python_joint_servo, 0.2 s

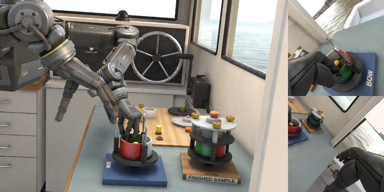R joints 132 99 -113 111 95 -73 -7, 423 -440 269, 0 1 -100, 94 34 0, 81, tips 13 -10 103, 18 89 104, 3 90 105, -11 90 102, -24 88 86. L joints 91 19 -110 114 41 -58 86, 448 -68 99, 1 -7 -100, -86 50 -4, 3, tips 12 -30 105, 20 -43 106, 5 -47 105, -8 -36 47, -18 -35 43. Torso joints 773. Base. Camera 596 -1068 467, -10 97 -23, 99 12 7
right.servo_j([2.296, 1.735, -1.967, 1.937, 1.661, -1.267, -0.116])
right.gripper.move(0.081)
right.move_thumb(0.013, -0.010, 0.103)
right.move_index(0.018, 0.089, 0.104)
right.move_middle(0.003, 0.090, 0.105)
right.move_ring(-0.011, 0.090, 0.102)
right.move_little(-0.024, 0.088, 0.086)
left.servo_j([1.585, 0.323, -1.925, 1.987, 0.710, -1.015, 1.495])
left.gripper.move(0.003)
left.move_thumb(0.012, -0.030, 0.105)
left.move_index(0.020, -0.043, 0.106)
left.move_middle(0.005, -0.047, 0.105)
left.move_ring(-0.008, -0.036, 0.047)
left.move_little(-0.018, -0.035, 0.043)
torso.move(0.773)
base.move(0.000, 0.000, 0.000)

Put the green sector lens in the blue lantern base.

left.gripper.move(0.006)
left.move_thumb(0.012, -0.028, 0.105)
left.move_index(0.020, -0.047, 0.107)
left.move_middle(0.005, -0.049, 0.105)
left.move_ring(-0.008, -0.035, 0.047)
